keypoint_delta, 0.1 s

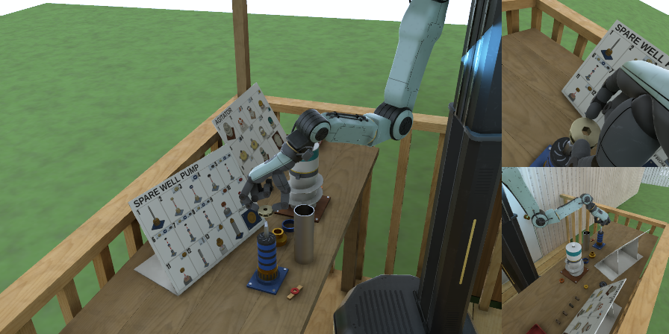R 6 758 1076, -3 96 -28, -99 0 12, 19, tips 22 29 129, 23 82 131, 8 54 76, -13 51 68. Base. Camera 994, -2 50 87, 100 4 0

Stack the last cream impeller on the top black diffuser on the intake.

R501513492483500501513500497t500508497i501491497m500500501r500500500 B500500500
